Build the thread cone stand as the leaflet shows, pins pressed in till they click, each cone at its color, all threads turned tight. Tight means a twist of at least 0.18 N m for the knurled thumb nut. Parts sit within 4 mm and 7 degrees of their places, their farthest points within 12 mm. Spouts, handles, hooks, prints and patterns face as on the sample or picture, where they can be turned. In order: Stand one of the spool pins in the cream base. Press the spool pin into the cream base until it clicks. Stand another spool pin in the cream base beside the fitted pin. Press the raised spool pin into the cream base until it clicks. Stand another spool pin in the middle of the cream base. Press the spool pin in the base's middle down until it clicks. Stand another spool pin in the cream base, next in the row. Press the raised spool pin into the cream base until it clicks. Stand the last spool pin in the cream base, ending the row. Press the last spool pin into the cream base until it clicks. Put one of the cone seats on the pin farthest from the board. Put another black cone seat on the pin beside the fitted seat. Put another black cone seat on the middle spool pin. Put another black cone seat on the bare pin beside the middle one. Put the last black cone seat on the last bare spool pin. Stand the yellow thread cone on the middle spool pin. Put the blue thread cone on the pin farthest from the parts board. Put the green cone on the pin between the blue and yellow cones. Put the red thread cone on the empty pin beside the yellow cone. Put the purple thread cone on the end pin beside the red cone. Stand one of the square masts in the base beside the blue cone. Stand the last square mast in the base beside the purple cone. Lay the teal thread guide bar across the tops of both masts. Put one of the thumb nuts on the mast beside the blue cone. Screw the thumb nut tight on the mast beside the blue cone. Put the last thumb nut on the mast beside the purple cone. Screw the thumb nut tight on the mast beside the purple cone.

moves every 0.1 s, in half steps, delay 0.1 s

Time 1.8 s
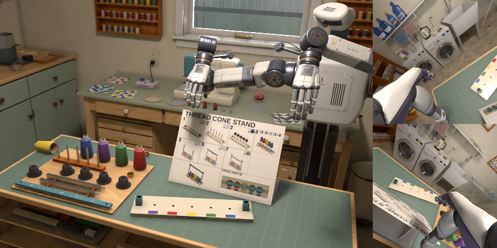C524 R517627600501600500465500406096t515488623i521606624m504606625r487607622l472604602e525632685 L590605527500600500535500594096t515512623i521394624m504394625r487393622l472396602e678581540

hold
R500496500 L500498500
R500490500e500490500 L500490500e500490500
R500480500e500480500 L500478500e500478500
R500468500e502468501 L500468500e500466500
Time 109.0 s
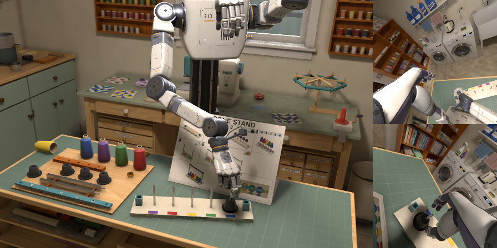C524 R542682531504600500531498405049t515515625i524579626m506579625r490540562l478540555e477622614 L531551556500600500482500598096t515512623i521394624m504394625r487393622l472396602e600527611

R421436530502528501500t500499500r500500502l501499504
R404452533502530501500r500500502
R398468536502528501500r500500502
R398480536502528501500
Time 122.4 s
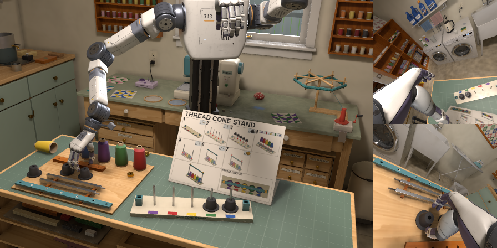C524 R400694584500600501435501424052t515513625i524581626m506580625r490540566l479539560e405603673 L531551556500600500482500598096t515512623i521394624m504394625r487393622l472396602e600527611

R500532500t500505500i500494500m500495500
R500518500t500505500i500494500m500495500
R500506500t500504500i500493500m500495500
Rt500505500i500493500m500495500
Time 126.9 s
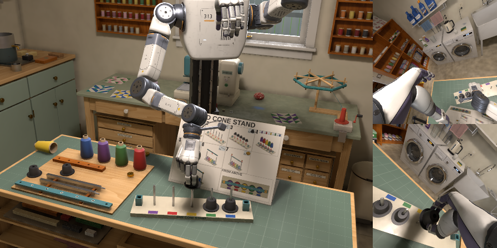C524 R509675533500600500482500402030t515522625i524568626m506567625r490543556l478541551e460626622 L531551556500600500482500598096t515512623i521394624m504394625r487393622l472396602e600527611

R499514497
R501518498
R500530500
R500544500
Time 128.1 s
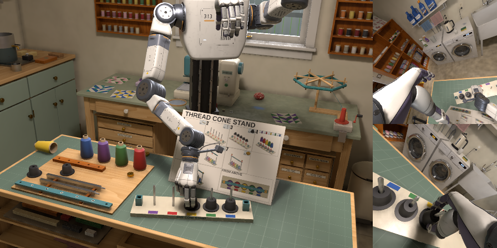C524 R509698532503600500482501402030t514522625i524568626m507567626r490543556l478541551e466628623 L531551556500600500482500598096t515512623i521394624m504394625r487393622l472396602e600527611

R497504501
hold
Rt502513498i499491498m500496499
R500502500t501504499i500497499m500499499
R500500500t500499500i500501500m500501500
Rt500497500i500503500m500503500
R498498499t500496500i499505500m500505500
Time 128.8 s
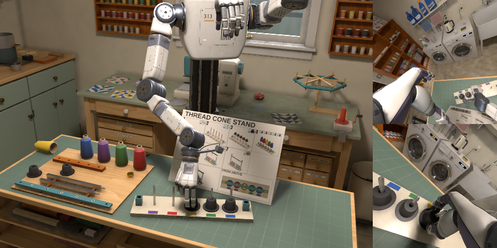C524 R509698532503600500482501402034t514520625i524569626m507568625r490543556l478541551e466628623 L531551556500600500482500598096t515512623i521394624m504394625r487393622l472396602e600527611

R498484499t500491500i499511500m500511500r500498504l500500503
R500464500t501496500i500508500m500509500r500499503l500499503
R499436502500502500500m500505500r500498507l501498506
R492416505500504500500t501500500i500502500m500503500r500499505
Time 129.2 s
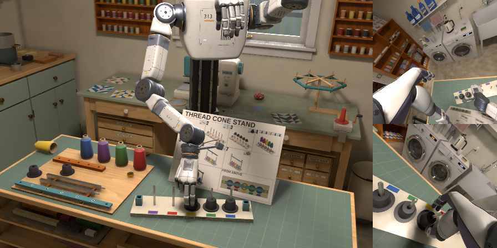C524 R509693532503600500482501402050t515514625i524579626m507578625r490542559l478541554e465628623 L531551556500600500482500598096t515512623i521394624m504394625r487393622l472396602e600527611

R471412512500508500500t500499500r500500504l500500503
R449422524502514501500r500500502l500500502
R425438535502518501500r500500502e433494523
R410456539500518500500
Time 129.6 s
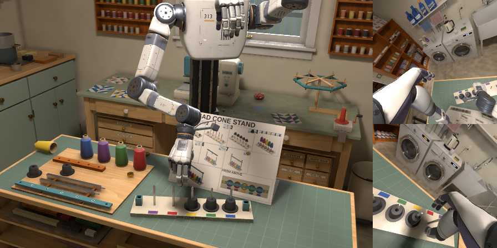C524 R502675536502600500474501403052t515513625i524580626m507580625r490541564l478540558e457627625 L531551556500600500482500598096t515512623i521394624m504394625r487393622l472396602e600527611

R405474541500518500500l500500501
R401484543502518501500
R401490543502518501500
R402496544502518501500
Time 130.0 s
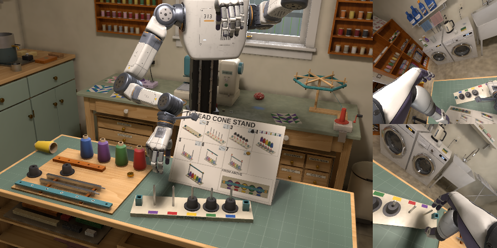C524 R481669545502600500461500408052t515513625i524580626m507580625r490541566l478539560e441626634 L531551556500600500482500598096t515512623i521394624m504394625r487393622l472396602e600527611

R401502546502518501500e434478550
R400504545502518501500
R401506543500516500500
R401510543500516500500
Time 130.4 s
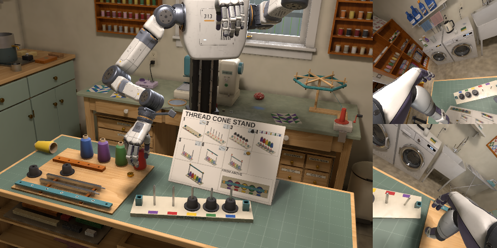C524 R459669555502600500449501414052t515513625i524580626m507580625r490541566l478539560e427621645 L531551556500600500482500598096t515512623i521394624m504394625r487393622l472396602e600527611

R402512544502516501500
R403514542501516503500
R403516542500516500500e452460548
R402518544500516500500e456458545
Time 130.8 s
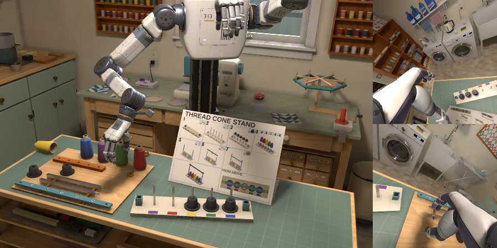C524 R438672565501600500439501420052t515513625i524580626m507580625r490541566l478539560e416615657 L531551556500600500482500598096t515512623i521394624m504394625r487393622l472396602e600527611

R401518543502518501500e464460544
R402522544502518501500e471464541
R403524542499516502500
R405526543499516502500
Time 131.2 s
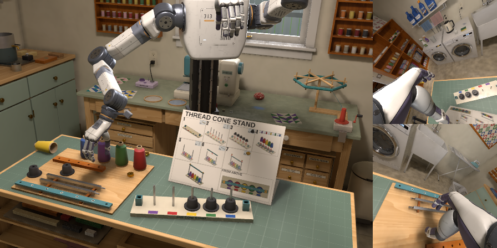C524 R417676574501600500430501429052t515513625i524580626m507580625r490541566l478539560e408606667 L531551556500600500482500598096t515512623i521394624m504394625r487393622l472396602e600527611

R405528543502518501500
R403530542502518501500
R405534541501518503500e495488523
R413536539499518502500
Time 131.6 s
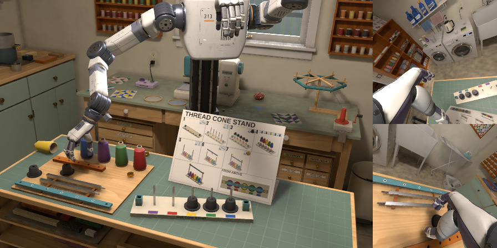C524 R396682584501600500421501438052t515513625i524580626m507580625r490541566l478539560e405602675 L531551556500600500482500598096t515512623i521394624m504394625r487393622l472396602e600527611

R426536533500516500500
R443534525500514500500
R463530517501512503500
R479524510501508503500
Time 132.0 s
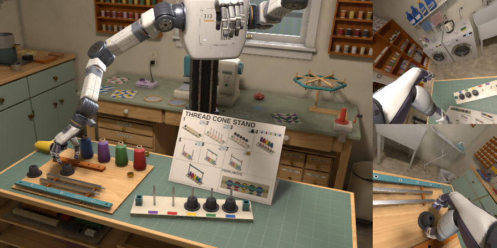C524 R382690590501600500415501448052t515513625i524580626m507580625r490541566l478539560e405602677 L531551556500600500482500598096t515512623i521394624m504394625r487393622l472396602e600527611

R491514503500504500500
R497506501500502500500
hold
hold
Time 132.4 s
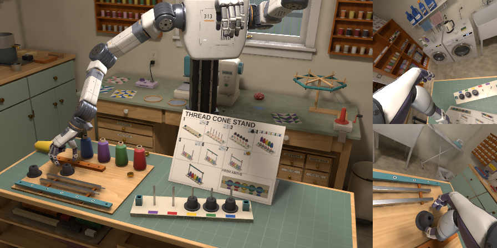C524 R380693591500600500413500450052t515513625i524580626m507580625r490541566l478539560e407604677 L531551556500600500482500598096t515512623i521394624m504394625r487393622l472396602e600527611

hold
R500514500
R500530500t500505500i500494500m500495500
R500536500
R500532500t500505500i500494500m500495500
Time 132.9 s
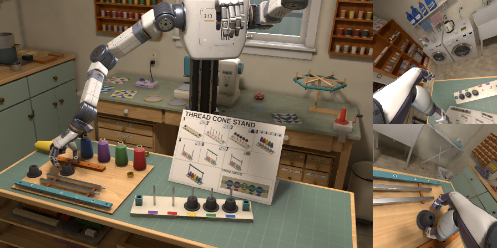C524 R380696591500600500413500450050t515514625i524579626m507579625r490541566l478539560e408607676 L531551556500600500482500598096t515512623i521394624m504394625r487393622l472396602e600527611

R500520500t500505500i500493500m500495500
Rt500504500i500493500m500495500
Rt500505500i500492500m500495500
Rt500501499i500497499m500495500
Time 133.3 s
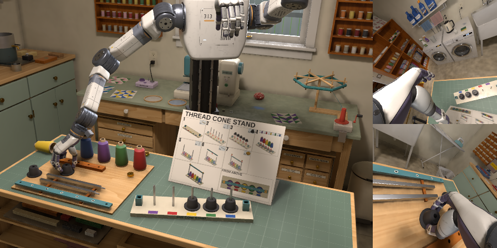C524 R380700591500600500413500450036t515520625i524570626m507572625r490541566l478539560e410610675 L531551556500600500482500598096t515512623i521394624m504394625r487393622l472396602e600527611

Rm500495500
Rm500495500
Rt500506499i500495499m500499499
Rt501513498i499493499m500498498r500500498l501500498
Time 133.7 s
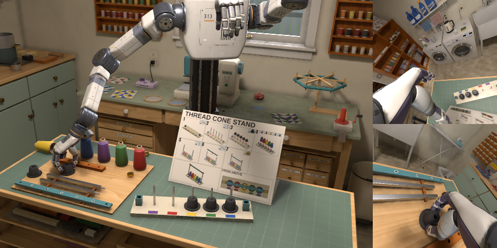C524 R380700591500600500413500450034t515518624i524568625m507567626r490541566l478539560e410610675 L531551556500600500482500598096t515512623i521394624m504394625r487393622l472396602e600527611

R500498500t501518497i499492498m499495497r500500497
R503484499500498500500i499491498l501500497
R508468495500494500500m500494498r500500497e481474504
R530458484500488500500t502515497r500500497l501500498e479470503
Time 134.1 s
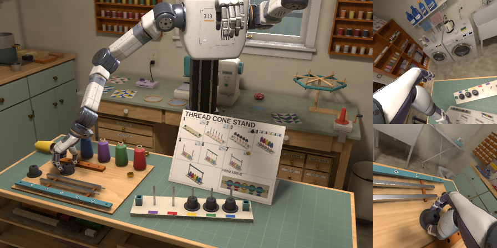C524 R380699591500600500413500450031t514521624i524567626m506568625r490541563l479539557e410609675 L531551556500600500482500598096t515512623i521394624m504394625r487393622l472396602e600527611

R556454472500484500500r500500497l500500498e484476499
R574454462500482500500
R584458459500480500500r500500497l500500498
R589460455501480498500
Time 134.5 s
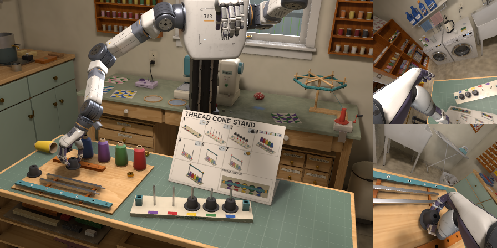C524 R390689586500600500419500441031t514521624i525567626m507567625r490541560l479540555e406604675 L531551556500600500482500598096t515512623i521394624m504394625r487393622l472396602e600527611

R589462455501482498500r500501498l500501498
R589466455500482500500
R589470455500482500500e511514464
R590472453500482500500t503515497r499501499l500501499e514518459
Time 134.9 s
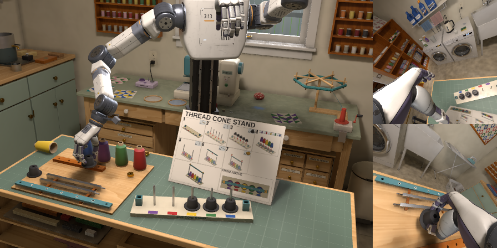C524 R410681576500600500429500430031t514521624i525567626m507567625r491541557l479540552e407606670 L531551556500600500482500598096t515512623i521394624m504394625r487393622l472396602e600527611

R592472454500482500500e520524458
R593474456499482497500e526528457
R593474453499482497500i498490498r500501499l500501499e530528453
R592478454500482500500
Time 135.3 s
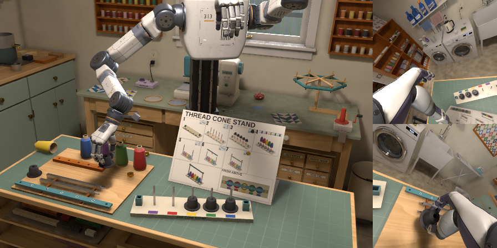C524 R429675566500600500439500421031t515521624i525567626m507567625r490542557l478541552e412611661 L531551556500600500482500598096t515512623i521394624m504394625r487393622l472396602e600527611

R593480453500482500500
R593482453500482500500
R593482453500482500500
R594484454498482499500
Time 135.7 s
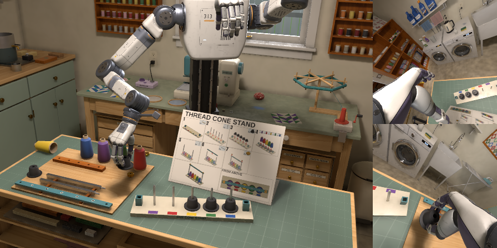C524 R449671555500600500450500414031t515521624i525567626m507567625r490543556l478542551e420617650 L531551556500600500482500598096t515512623i521394624m504394625r487393622l472396602e600527611

R597486453498480499500
R595490452500480500500
R593496453500480500500
R592504454501480498500e556506446
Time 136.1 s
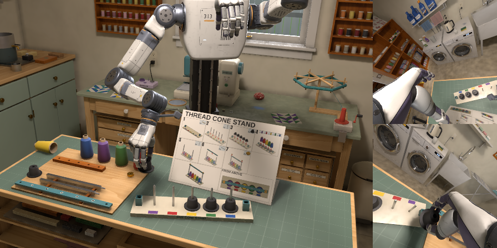C524 R470668545500600500463500407031t515521624i525567626m507567625r490543556l478542551e433622638 L531551556500600500482500598096t515512623i521394624m504394625r487393622l472396602e600527611

R588510457501480498500
R571518465498482499500
R554528475498486499500
R530530486498490499500
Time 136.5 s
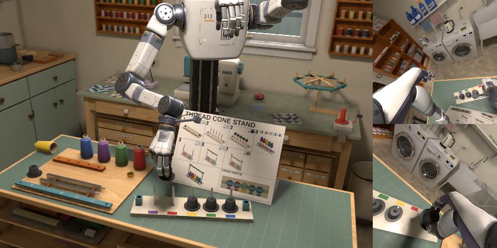C524 R488670536500600501477501403031t515521624i525567626m507567625r490543556l478542551e445624627 L531551556500600500482500598096t515512623i521394624m504394625r487393622l472396602e600527611

R513524492498494499500
R504516498500496500500
hold
hold
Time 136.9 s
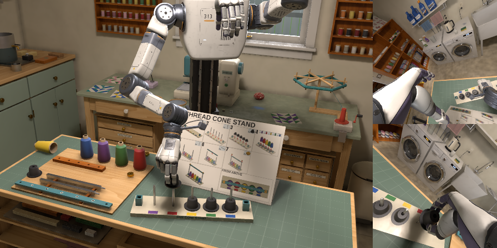C524 R492675533500600500482500402031t515521624i525567626m507567625r490543556l478542551e448624626 L531551556500600500482500598096t515512623i521394624m504394625r487393622l472396602e600527611

hold
hold
R498504499496500495500
R497508498493500488500
R496512500
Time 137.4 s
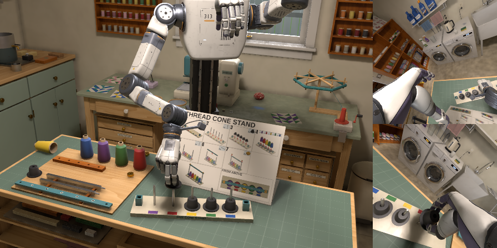C524 R493676533503600499482499402031t515521624i525567626m507567625r490543556l478542551e448625627 L531551556500600500482500598096t515512623i521394624m504394625r487393622l472396602e600527611

R497516501i498490497m500496499
R502530501
R503544499
R501560498t501511498i498492497m500497499
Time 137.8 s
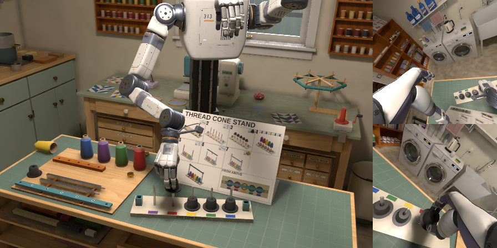C524 R492681533505600497482498402031t515521624i524567626m507567625r490543556l478542551e448626628 L531551556500600500482500598096t515512623i521394624m504394625r487393622l472396602e600527611

R500568500
R499560502i498492498
R500544500t501512498i499491498
R500532500t501513497m500496499
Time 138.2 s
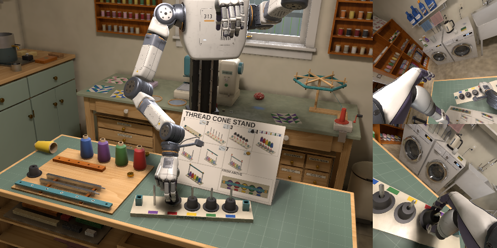C524 R492694533505600498482499402032t515521624i524568626m507568625r490543556l478542551e452628629 L531551556500600500482500598096t515512623i521394624m504394625r487393622l472396602e600527611

R500522500
R500512500
R500504500
hold
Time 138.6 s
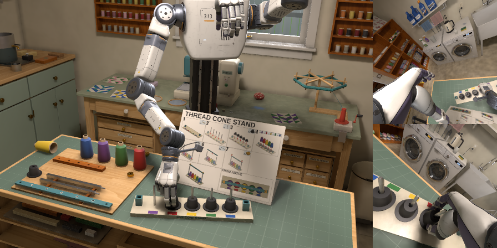C524 R492698533505600497482498402031t515521624i524567626m507568625r490543556l478542551e455629629 L531551556500600500482500598096t515512623i521394624m504394625r487393622l472396602e600527611

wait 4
R498502499
hold
R500502500t502514498i498490498
Rt502515497
Rt501512498i498492498
Rt500504499i500497499m500499499
R500500500t500499500i500501500m500501500
Rt500497500i500503500m500503500
R500496500t500495500i500505500m500505500
R500484500t500492500i500511499m500510500r500500503l501498502e488494497
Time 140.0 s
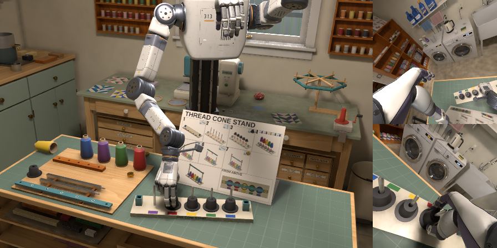C524 R492698533505600497482498402035t515519624i524569626m506569625r490543556l478542551e455629629 L531551556500600500482500598096t515512623i521394624m504394625r487393622l472396602e600527611

R496464500500502500500t500496500i500508499r500499504l501497504
R484440499500506500500t501500500m500504500r500498507l500499504
R466424502500512500500t501500500i500503500m500503500r500499504l500499503
R440426504501516498500r500501503
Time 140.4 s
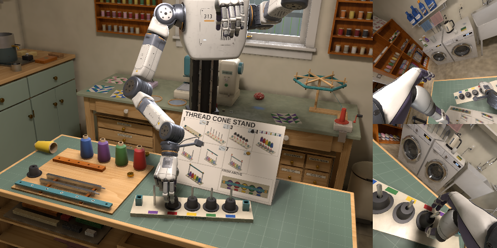C524 R491691533505600497480498402050t515514624i524579625m507578625r490541560l478540554e451627629 L531551556500600500482500598096t515512623i521394624m504394625r487393622l472396602e600527611

R417438506503520499500t500499500r500500502l500500502
R405454507502520501500r500500502l500500502
R399464508502520501500e440476518
R397474512502518501500r500499501l501500502
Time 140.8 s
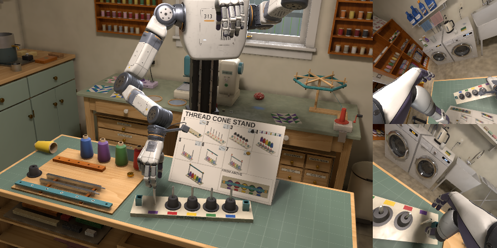C524 R475677534505600497467499406052t515513624i524581625m507580625r490541564l478540557e440624632 L531551556500600500482500598096t515512623i521394624m504394625r487393622l472396602e600527611

R395478515502518501500r500499501
R394484520502518501500r500499501
R396488521502518501500l500500501
R395492522502520501500
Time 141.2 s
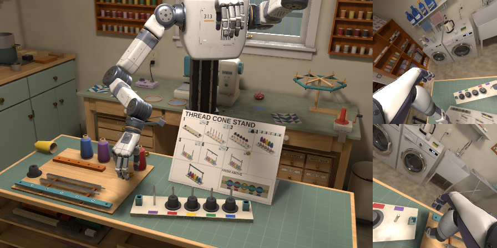C524 R452672538504600497454500411052t515513624i524581625m507580625r490540565l479539559e428619638 L531551556500600500482500598096t515512623i521394624m504394625r487393622l472396602e600527611

R394494524502520501500
R397496526502518501500e456470531
R397500531502518501500e456468531
R397502533500518500500e462470533
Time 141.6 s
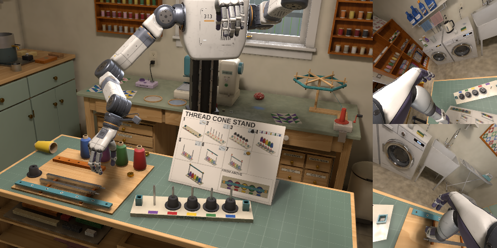C524 R429671543503600498442500418052t515513624i524581625m507580625r490540566l478539560e418613645 L531551556500600500482500598096t515512623i521394624m504394625r487393622l472396602e600527611

R398504536502518501500e467472533
R400506537502518501500e468472531
R400508540501518503500
R403510542501518503500
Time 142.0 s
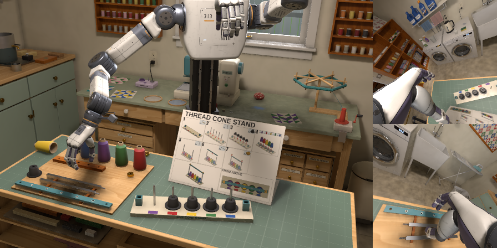C524 R407672551503600498432501427052t515513624i524581625m507580625r490540566l478539560e411607652 L531551556500600500482500598096t515512623i521394624m504394625r487393622l472396602e600527611

R404512545502518501500
R403514547502518501500
R406516549500520500500
R407518552500520500500
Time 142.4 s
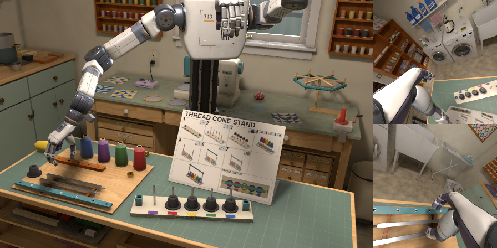C524 R386674561502600499423501437052t515513624i524581625m507580625r490540566l478539560e406602658 L531551556500600500482500598096t515512623i521394624m504394625r487393622l472396602e600527611

R409522553502518501500
R410526554501518503500e494490513
R414530556502520501500
R416536555502520501500
